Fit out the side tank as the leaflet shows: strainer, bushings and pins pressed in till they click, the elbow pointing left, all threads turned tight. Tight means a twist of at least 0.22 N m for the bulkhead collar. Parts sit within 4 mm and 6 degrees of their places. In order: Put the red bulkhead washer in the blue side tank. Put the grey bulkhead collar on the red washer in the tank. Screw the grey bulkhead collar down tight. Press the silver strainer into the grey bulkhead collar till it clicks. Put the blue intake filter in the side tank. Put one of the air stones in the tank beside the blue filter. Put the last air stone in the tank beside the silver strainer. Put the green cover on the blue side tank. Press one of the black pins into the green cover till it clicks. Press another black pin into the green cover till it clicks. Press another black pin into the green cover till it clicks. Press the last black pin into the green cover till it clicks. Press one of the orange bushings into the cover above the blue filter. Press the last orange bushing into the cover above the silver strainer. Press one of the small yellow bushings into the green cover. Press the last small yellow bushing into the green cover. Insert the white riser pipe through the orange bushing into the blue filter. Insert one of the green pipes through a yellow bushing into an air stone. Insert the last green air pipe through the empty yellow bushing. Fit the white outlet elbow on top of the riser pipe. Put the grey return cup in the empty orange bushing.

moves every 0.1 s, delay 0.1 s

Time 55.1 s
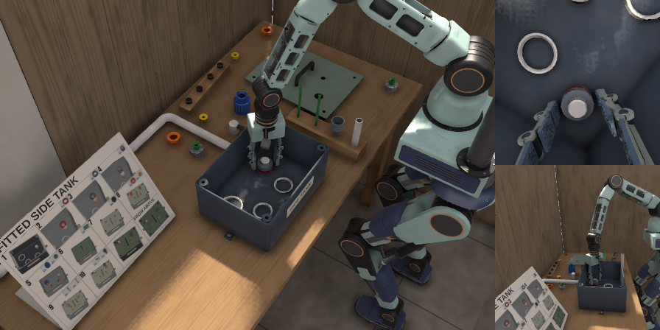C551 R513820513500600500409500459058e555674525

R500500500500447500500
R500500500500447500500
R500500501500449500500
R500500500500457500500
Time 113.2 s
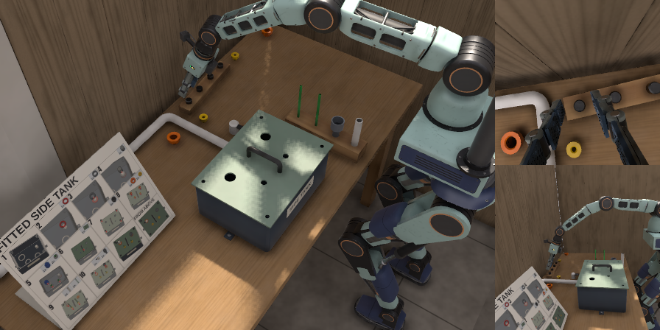C551 R452807578465592518548501588042e548703534

R499519500
R500516500
R500513500
R500508500
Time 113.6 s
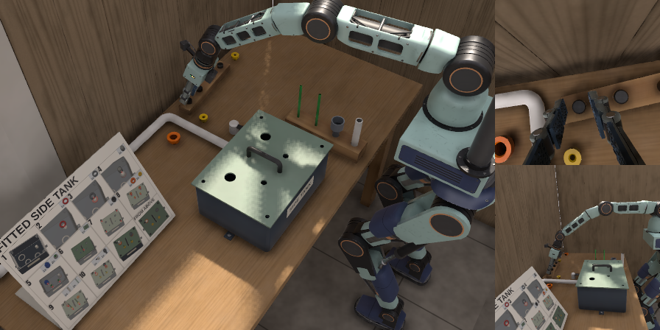C551 R452816578466592518548501588036e547711534

hold
hold
R500500500500500500464
hold
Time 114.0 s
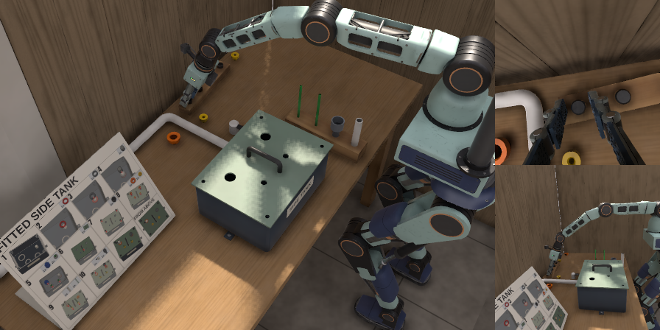C551 R452818578465592518548501588033e547712534

hold
hold
hold
hold
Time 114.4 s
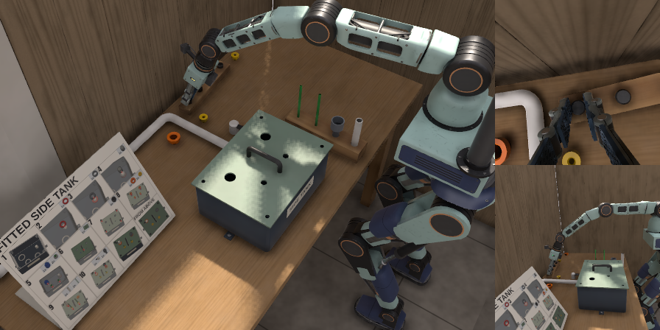C551 R452818578465592518548501588021e547712534

hold
hold
R500487500
R500475500
R500471499
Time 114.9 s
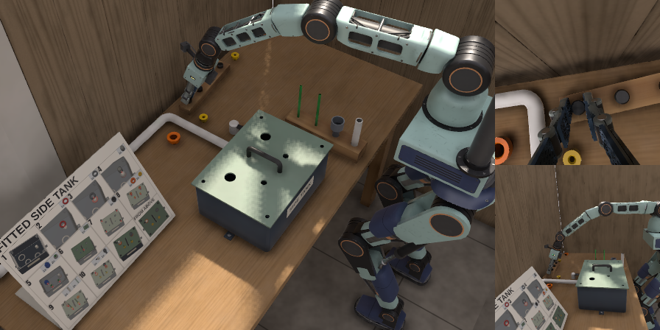C551 R452814578465592518548501588021e548710534

R503476497
R510476492
R520474485
R529473478
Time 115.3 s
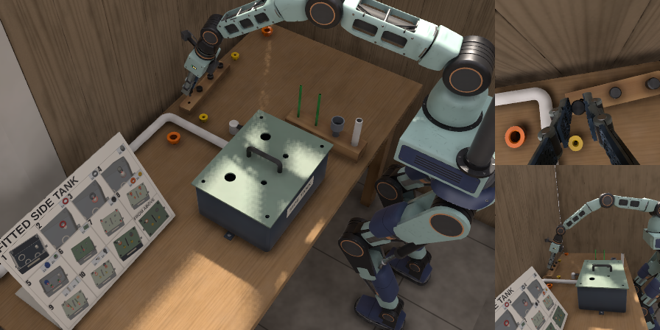C551 R455803575465592518548501588021e549697533

R534472473
R537473471
R538475471
R538476470
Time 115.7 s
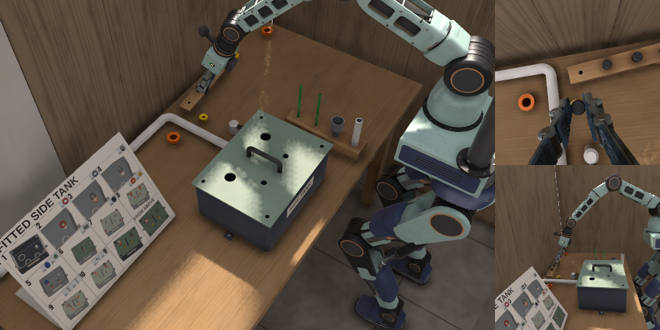C551 R470791564464592519548501588021e556673526

R538477470
R539478469
R539480469
R539482469
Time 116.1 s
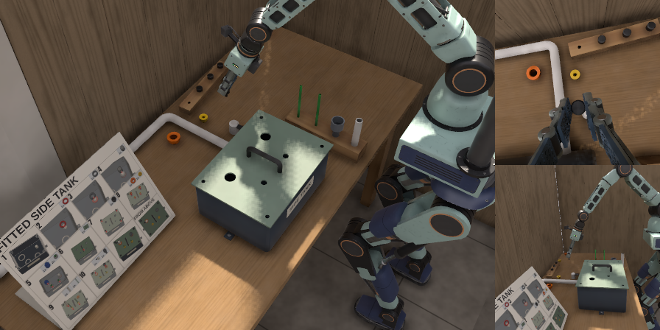C551 R487781551465592519548501588021e567655517

R539484469
R539486469
R537489471
R528494477
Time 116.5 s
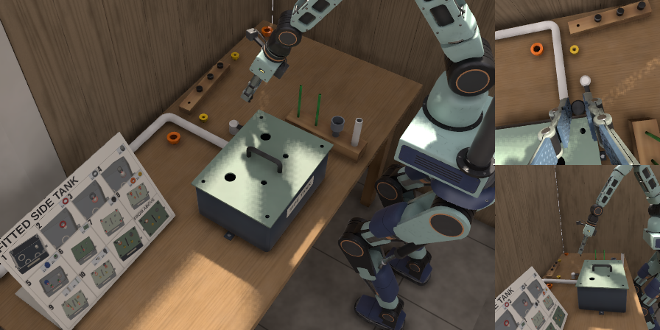C551 R504774537465592518548501588021e579643506

R519498484
R509500492
hold
hold
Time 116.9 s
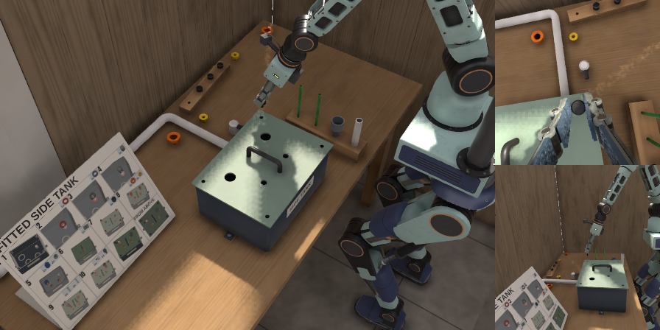C551 R511773531465592518548501588021e585639501

hold
R500511500
R499522499
R499524499
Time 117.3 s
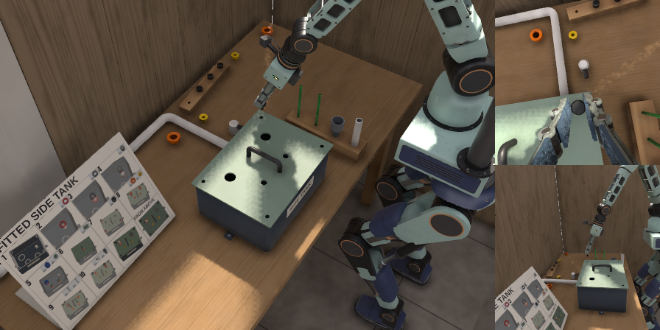C551 R511776532466592518548500588021e584640501

R500519500
R500515500
R500513500
R500512500
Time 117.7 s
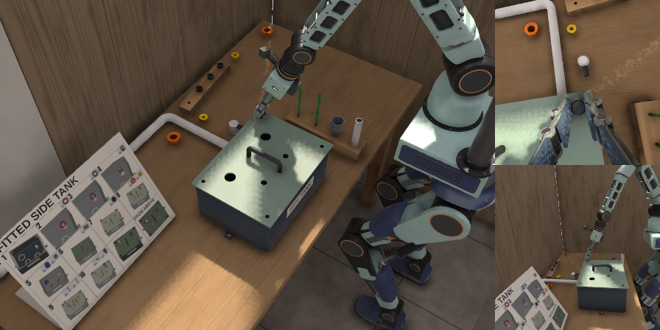C551 R511784531466592518548500588021e577644501

R500512500
R500514499
R500515499
R500513499
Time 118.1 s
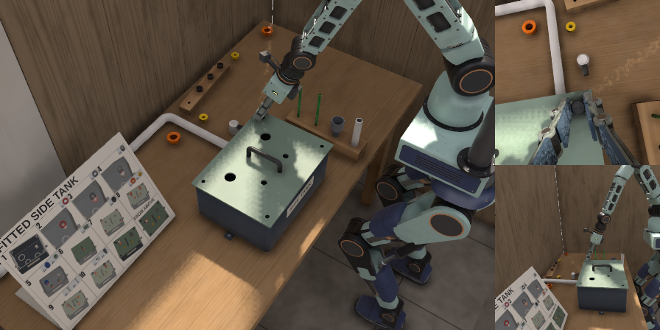C551 R511788532465592519548501588021e574647501

hold
hold
R500504499
R500499500
R500497499
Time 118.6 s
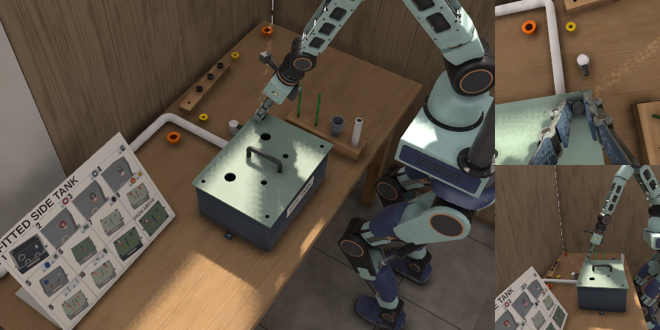C551 R511788532465592519548500588021e573647501

hold
hold
R500497499500500500514
hold
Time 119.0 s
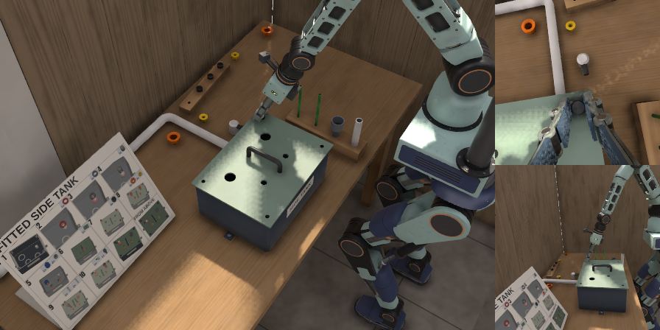C551 R511788532466592519548500588021e574647501

hold
hold
hold
hold
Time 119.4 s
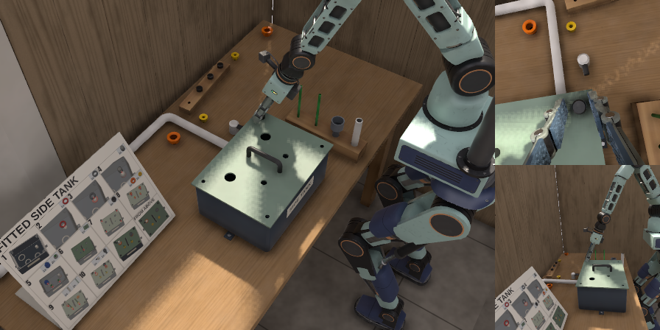C551 R511787531466592519548500588035e574646501

R500492501
R498484503500500500509
R492486511
R483495520
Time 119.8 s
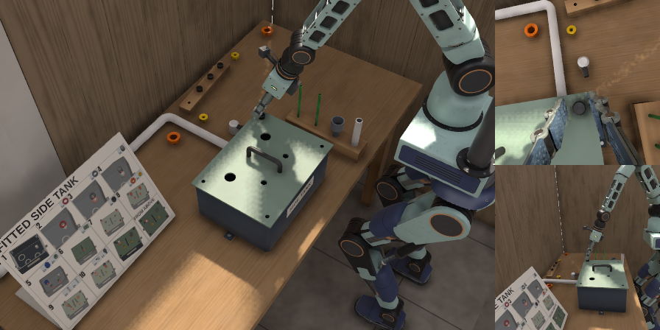C551 R510783532465592519548500588037e577644501

R474502531
R468507538
R465510541
R465513542
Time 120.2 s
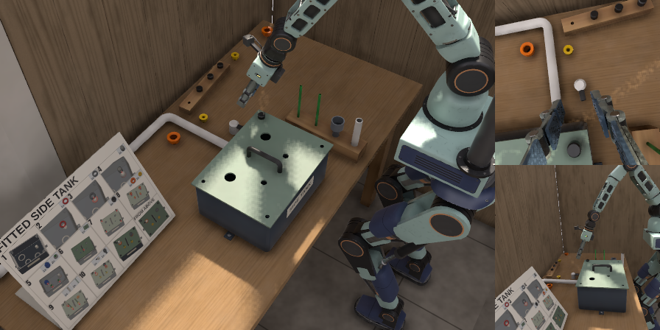C551 R498784546466592518548500588044e573649511

R465514542
R465515541
R466517540
R466518540
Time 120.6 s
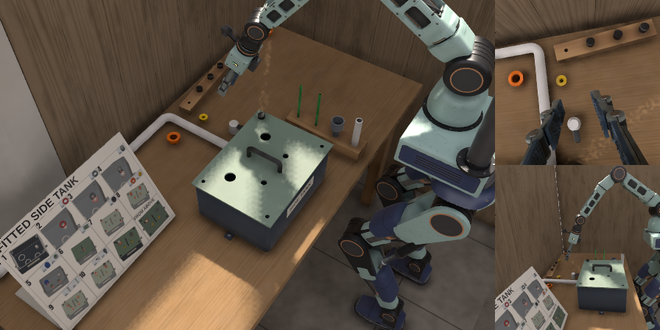C551 R483791564466592518548500588044e564661525

R466520540
R467520539
R468522538
R470521534
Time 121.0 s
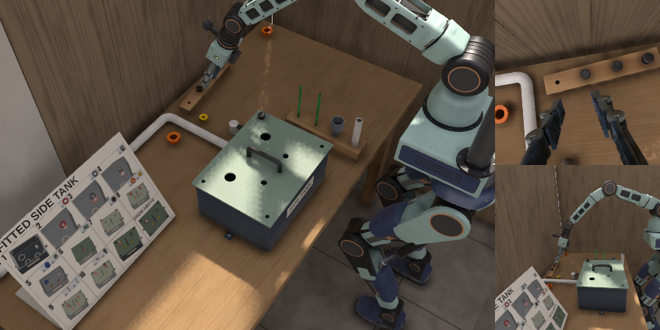C551 R469799581466593518548501588044e557680537

R477518526
R484513518
R491507508
hold
